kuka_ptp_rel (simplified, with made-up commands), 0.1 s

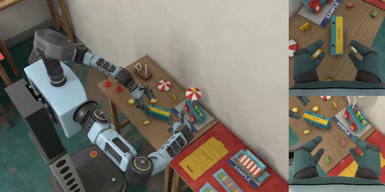R joints 50 93 -71 107 121 -41 34, 460 -359 152, 41 50 -76, 77 -64 0, 70, tips 19 -43 131, 19 43 131, -19 43 131, -19 -43 131. L joints 52 18 -79 98 42 -53 108, 452 -118 88, 31 -56 -77, -87 -48 0, 64, tips 19 40 131, 19 -40 131, -19 -40 131, -19 40 131. Torso joints 719. Base. Camera -186 -909 1578, 35 46 -81, 78 -63 -2

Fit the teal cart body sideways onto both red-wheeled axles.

L: PTP_REL {A1 -0.54, A2 -1.24, A3 -0.33, A4 -2.45, A5 -0.31, A6 1.28, A7 -0.69}
L: GRIP(64.1)
